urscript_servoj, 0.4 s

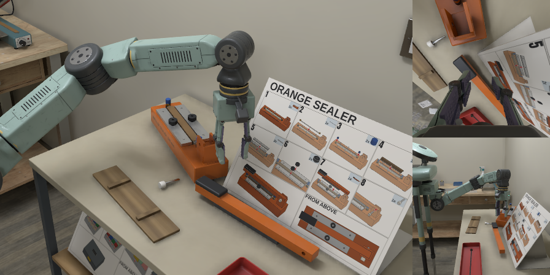R joints 0 118 86 66 62 100 55, 685 -369 978, -3 -8 -100, 81 -59 2, 44. Torso joints 531. Base. Camera -86 -970 1630, 63 56 -53, 68 -73 3
servoj([0.0030, 2.0578, 1.5039, 1.1454, 1.0859, 1.7540, 0.9682])
rq_move(161)
set_torso([0.531])
set_base([0.000, 0.000, 0.0000])

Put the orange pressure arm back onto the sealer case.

servoj([0.1919, 2.0095, 1.5342, 1.0343, 1.1489, 1.7114, 0.6222])
set_base([0.000, 0.000, 0.0001])
